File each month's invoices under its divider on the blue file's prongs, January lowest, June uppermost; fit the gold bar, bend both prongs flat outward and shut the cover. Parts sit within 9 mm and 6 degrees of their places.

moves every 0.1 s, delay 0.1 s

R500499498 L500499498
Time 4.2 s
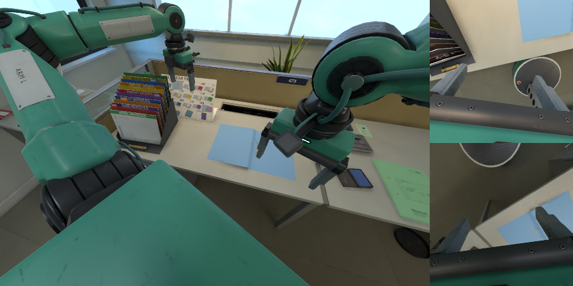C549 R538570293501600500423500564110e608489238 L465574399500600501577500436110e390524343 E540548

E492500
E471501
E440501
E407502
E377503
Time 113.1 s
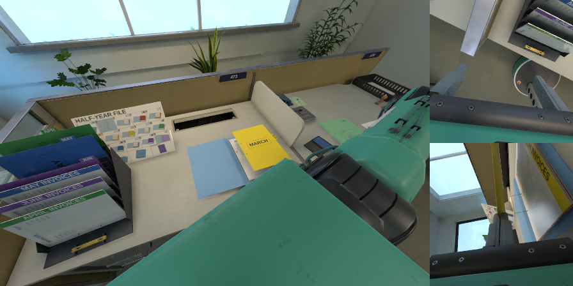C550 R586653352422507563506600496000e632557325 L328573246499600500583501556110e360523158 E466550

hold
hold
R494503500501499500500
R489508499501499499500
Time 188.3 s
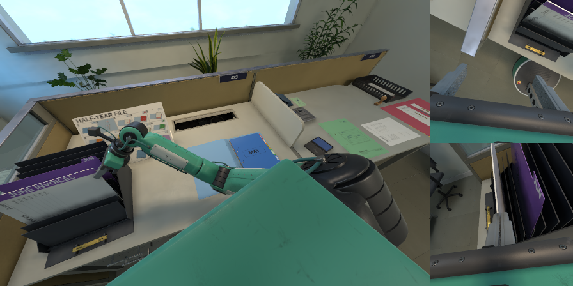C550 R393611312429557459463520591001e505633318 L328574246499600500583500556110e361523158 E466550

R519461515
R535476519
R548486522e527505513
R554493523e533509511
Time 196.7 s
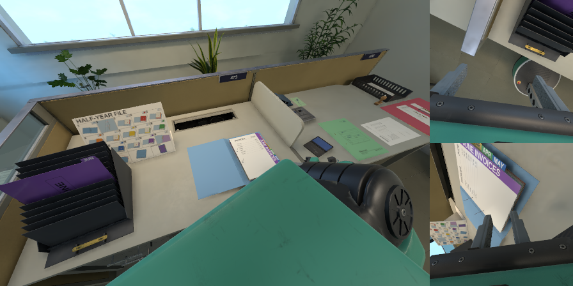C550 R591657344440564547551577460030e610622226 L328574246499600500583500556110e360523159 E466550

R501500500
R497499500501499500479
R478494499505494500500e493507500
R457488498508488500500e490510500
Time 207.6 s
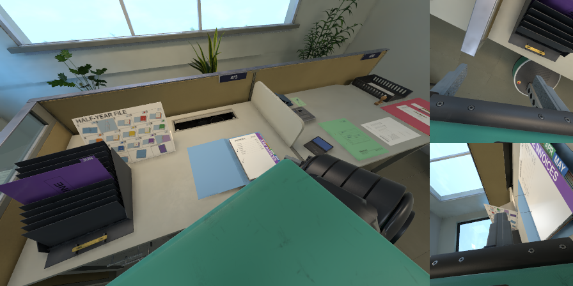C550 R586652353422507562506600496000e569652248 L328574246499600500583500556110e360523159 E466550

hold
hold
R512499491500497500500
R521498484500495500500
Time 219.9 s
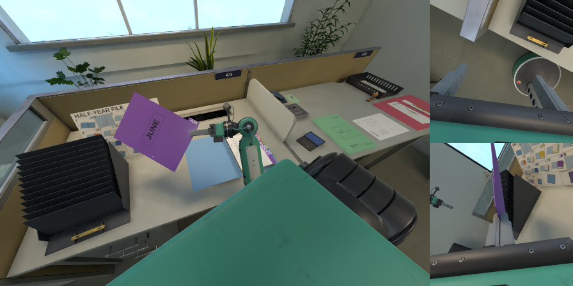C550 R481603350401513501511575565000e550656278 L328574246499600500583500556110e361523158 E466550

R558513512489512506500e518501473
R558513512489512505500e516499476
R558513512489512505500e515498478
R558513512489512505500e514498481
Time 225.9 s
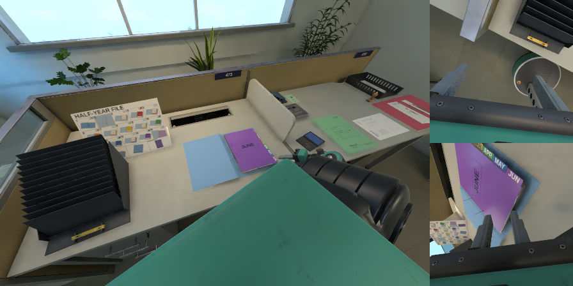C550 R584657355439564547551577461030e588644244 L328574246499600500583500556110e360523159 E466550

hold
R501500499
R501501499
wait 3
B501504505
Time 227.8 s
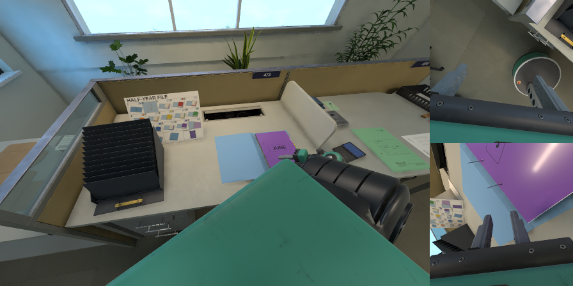C550 R584657355439564547551577461030e588644243 L328574246499600500583500556110e360523159 E466550

hold
hold
hold
hold
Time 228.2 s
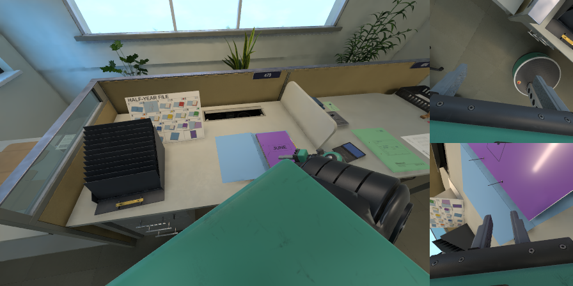C550 R584657355439564547551577461030e588644243 L328574246499600500583500556110e360523159 E466550

R479499493502493497504
R458499487504486494500
R448499484505482493500
R448498485504482493500e494501495
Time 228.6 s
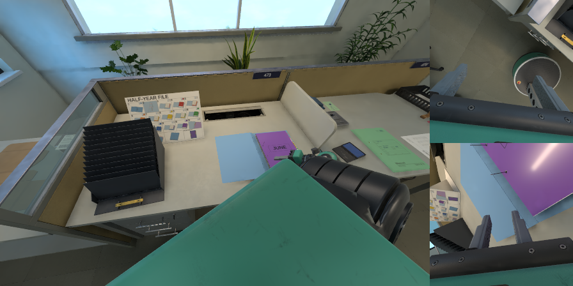C550 R573657352437566541560575471034e586644240 L328574246499600500583500556110e360523159 E466550

R448498485504482493500e494502498
R448499485505482493500e495502499
R449499484505482493500e497502501
R450499485504482493500e498502505
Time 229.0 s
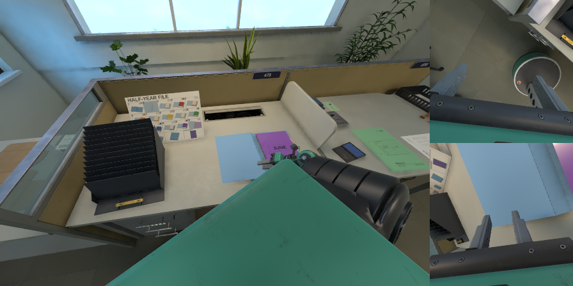C550 R551657345436571529573568494034e584645240 L328574246499600500583500556110e360523159 E466550

R450498485504482493500e499503510
R450499485504482494500e498505513
R450499485505482494500e497507516
R450498485505482493500e496507521
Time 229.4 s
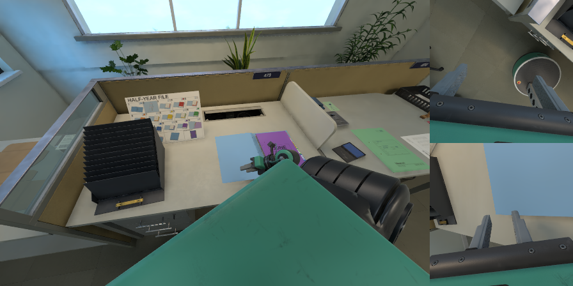C550 R526656338438577516578559521034e583647244 L328574246499600500583500556110e360523159 E466550

R450498485504482493500e494508526
R450499485504482493500e491509529
R450499485504482493500e487511532
R450498485505482493500e493508542
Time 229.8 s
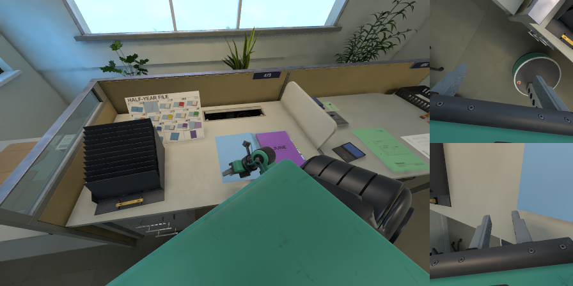C550 R505656332444583506576548544034e580651256 L328574246499600500583500556110e360523159 E466550

R450498486505482494500e498505552
R451498486504482494500e500501564
R451498486504482493500e496497574
R451498485504482493500e488493579
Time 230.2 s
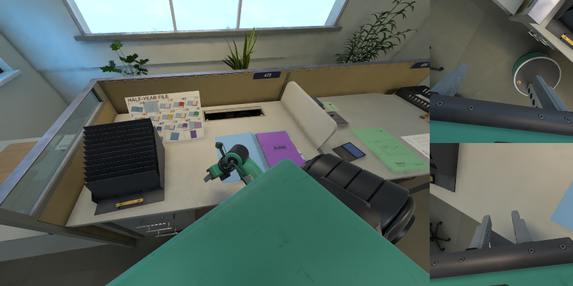C550 R486656326452587500568538563034e579651281 L328574246499600500583500556110e360523159 E466550

R451498485504482493500e477490578
R451498485504482494500e466486575
R450498486504482494500e457482571
R450498486504482494500e450477565
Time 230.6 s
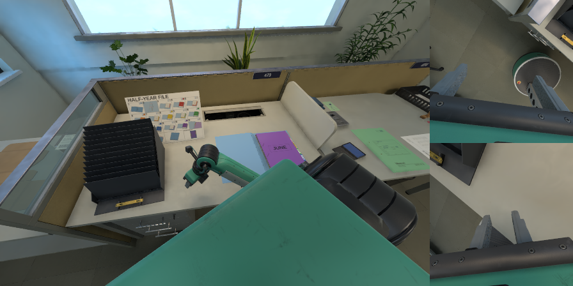C550 R466655320462593495552526581034e566646312 L328574246499600500583500556110e361523158 E466550

R451497486503482493500e444474556
R451497486503482493500e439473546
R451497487504482493500e436475534
R450497486504482494500e435472526
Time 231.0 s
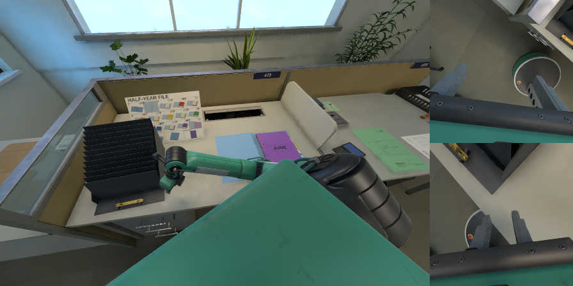C550 R445655315475597493532515593034e541635332 L328574246499600500583500556110e361524158 E466550

R450496486504482494500e435470518
R451496487504482493500
R451497487504482493500
R451497486504482494500
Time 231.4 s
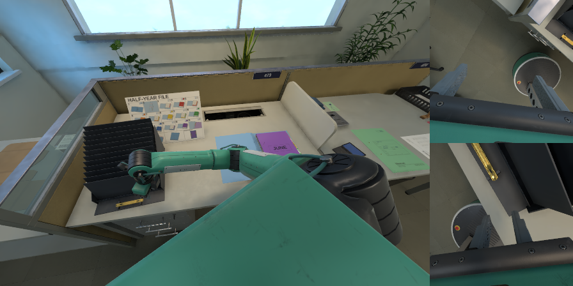C550 R424655309488599494508507599034e514624335 L328574246499600500583500556110e361524158 E466550

R451497487504482494500
R454499488504483494500
R464511495504487495500
R476523502502492498500
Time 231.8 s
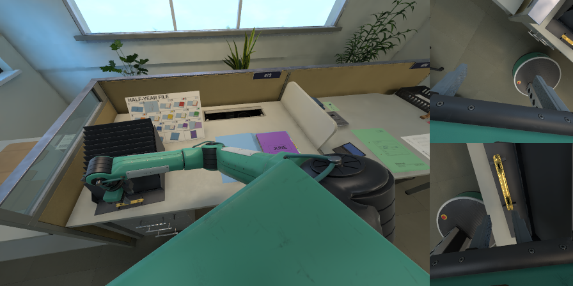C550 R403656305500600499481501598034e492614329 L328574246499600500583500556110e361523158 E466550

R489519504501496500500
hold
hold
hold
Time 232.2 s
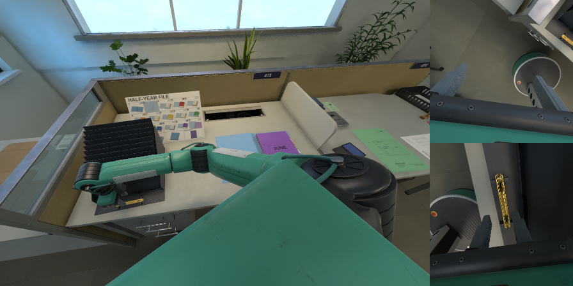C550 R400661306500600500478500598034e490613327 L329574246499600500583500556110e361523158 E466550

R499512502e499506494
R498524504499501500500
R499526503
R501519501
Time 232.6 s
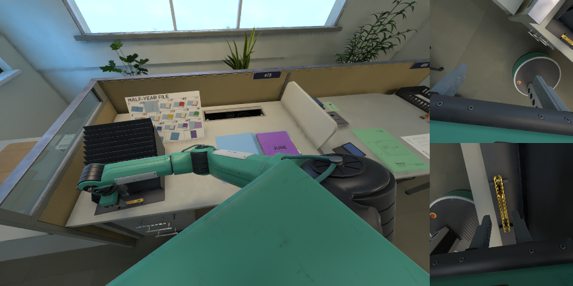C550 R399668307500600499479501598034e490616325 L328574246499600500583500556110e361523158 E466550

R502517500
R502515500
R501509500
R501503500
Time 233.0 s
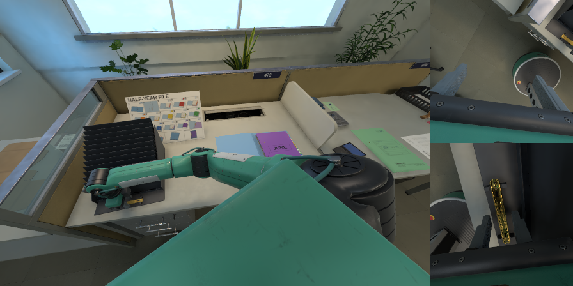C550 R399675307500600499479501598034e490617324 L329574246499600500583500556110e361523158 E466550

hold
R502499500500500500466
hold
hold
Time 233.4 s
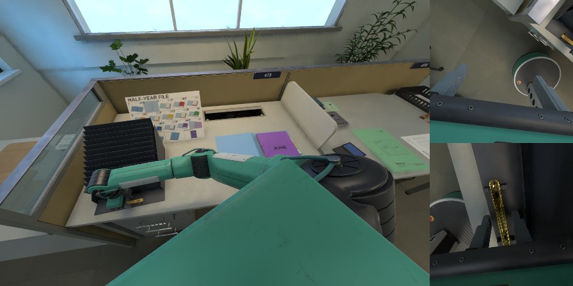C550 R399675307500600499479501598015e490617324 L329574246499600500583500556110e361523158 E466550

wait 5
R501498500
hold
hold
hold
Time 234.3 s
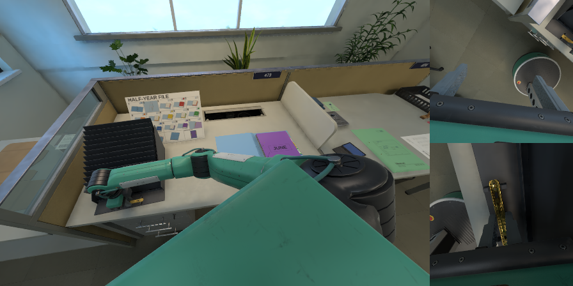C550 R399675307500600499479501598014e490617324 L329574246499600500583500556110e361523158 E466550

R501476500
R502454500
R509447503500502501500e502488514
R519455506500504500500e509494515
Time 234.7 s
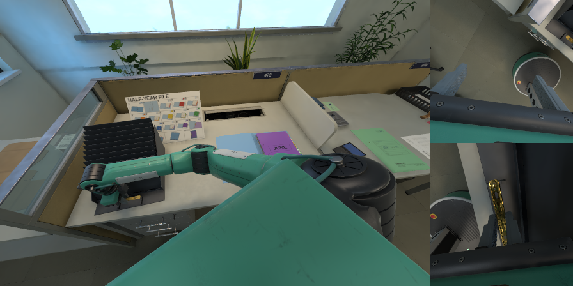C550 R400661307500600499480500598015e491614328 L329574246499600500583500556110e361523158 E466550

R532465511500506500500e520494524
R543474514500509499500e530491533
R550480517500510499500e537486539
R553481517500511499500e540481540
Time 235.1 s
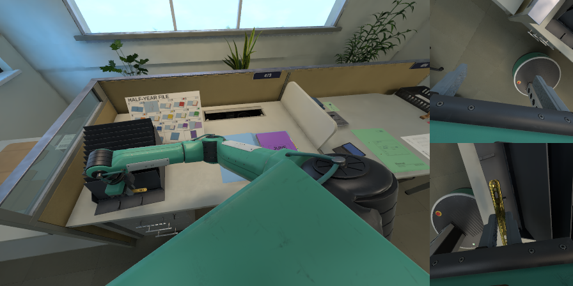C550 R416649313499600500491500600014e503610341 L329574246499600500583500556110e361523158 E466550

R553482517500511499500e542479537
R553483517499511499500e544476534
R553485518499512499500e546481528
R553487519499512499500
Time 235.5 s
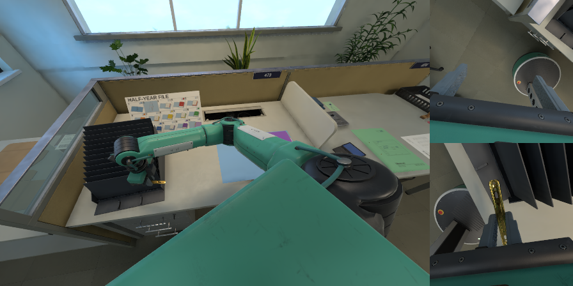C550 R437642320499600500507500600014e522602355 L328574246499600500583500556110e361524158 E466550

R553490519500512499500
R553492520500513499500
R553495521500514499500
R553497522500514499500
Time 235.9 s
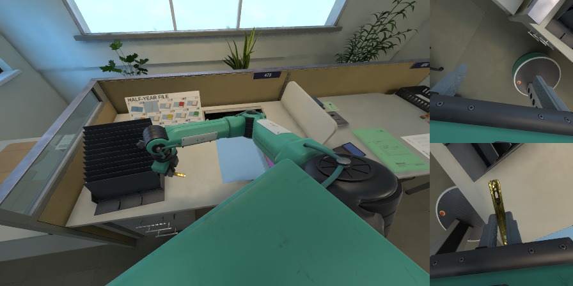C550 R458639328499600500526500597014e544600360 L328574246499600500583500556110e361524158 E466550

R553500523500515500500
R552502524500515500500
R551505524500515499500
R551507524500516499500
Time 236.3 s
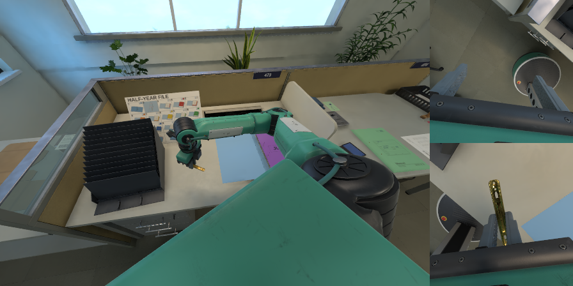C550 R479639338500600500546500589014e569597359 L328574246499600500583500556110e361524158 E466550

R552508525500516500500
R552509525500516500500
R551509525500516500500
R551509524500516499500
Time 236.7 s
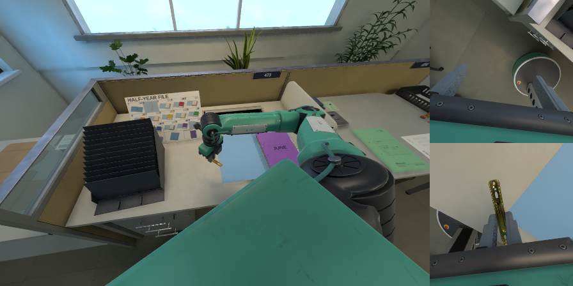C550 R503644350500600500568500574014e593590353 L328574246499600500583500556110e360524158 E466550

R551508525501516499500
R551508525501516500500
R551509525500517500500
R551509525500517500500
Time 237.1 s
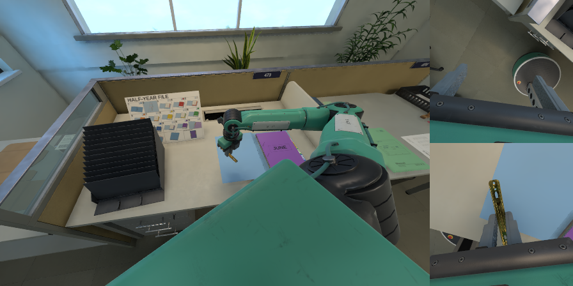C550 R522647359500600500582500558014e612579344 L328574246499600500583500556110e360524158 E466550

R551508524501516500500
R551508524501516500500
R551508525500516500500
R551508525500516499500
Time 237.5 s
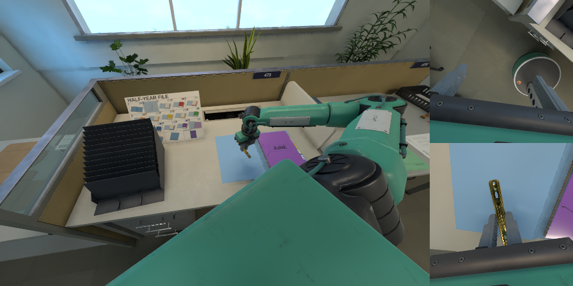C550 R543651369500600500593500537014e624567335 L328574246499600500583500556110e360523158 E466550

R551508525500516499500
R549510523501516500500
R540519519501513500500
R529526513500509500500
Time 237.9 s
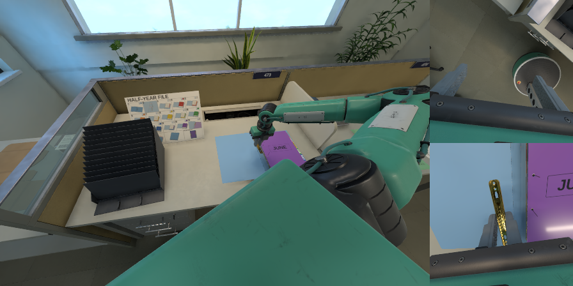C550 R562656379500600501599500516014e629559330 L328574246499600500583500556110e360523158 E466550

R515519506500504500500
R505507501
hold
hold
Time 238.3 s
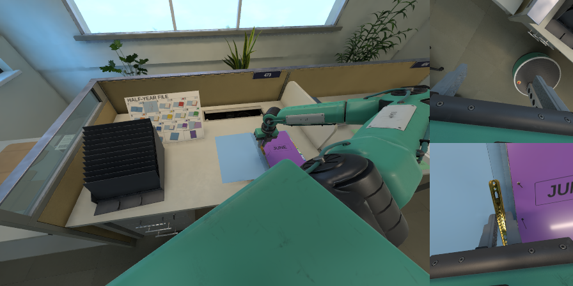C550 R566662381500600500599500512014e628560330 L328574246499600500583500556110e360523158 E466550

hold
hold
R500499500
R499499500
hold
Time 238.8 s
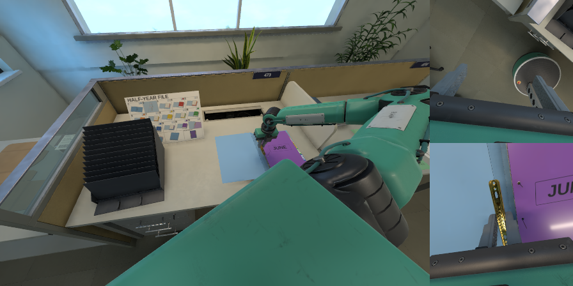C550 R566661381500600500599500512014e628560330 L328574246499600500583500556110e360523158 E466550

hold
hold
R511500501
R521500502500499500500
R527500503500498500500
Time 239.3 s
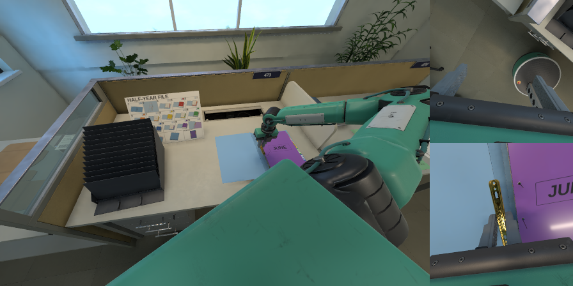C550 R568662382501600500599499512014e629558329 L328574246499600500583500556110e360523158 E466550

R525501503
R516504502
R505507500
R500509499
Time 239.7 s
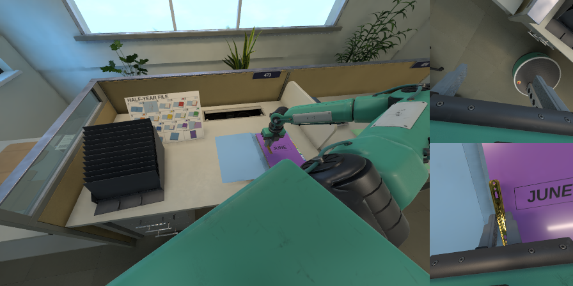C550 R576663383500600500599500514014e630556328 L328574246499600500583500556110e360523158 E466550

R500510499
R500512499
R500514498
R500516498
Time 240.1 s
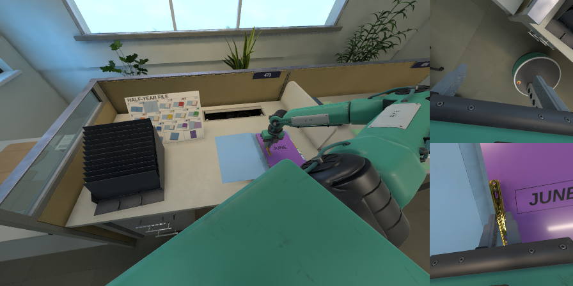C550 R576668383500600500599499514014e629559329 L328574246499600500583500556110e360523158 E466550

R499516498
R499510499501501500500
R500503500501501500512
R500499499500500500500
